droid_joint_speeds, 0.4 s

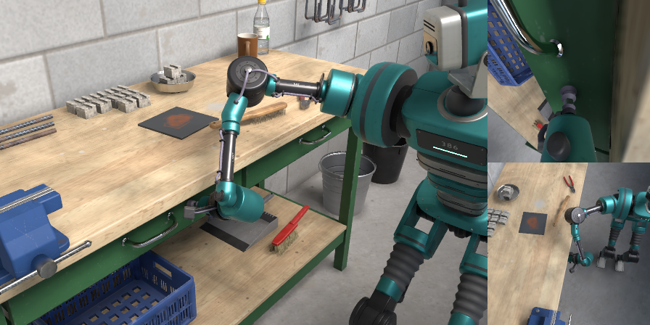R joints -37 124 34 100 -135 99 51, 404 -484 52, 4 -93 -38, 0 -38 93, 40. Torso joints 316. Camera 1060 252 691, -67 -57 -47, -65 76 0

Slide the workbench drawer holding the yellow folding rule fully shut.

[0.02, -0.02, -0.02, -0.02, -0.02, -0.03, -0.02, 0.00, 0.000]
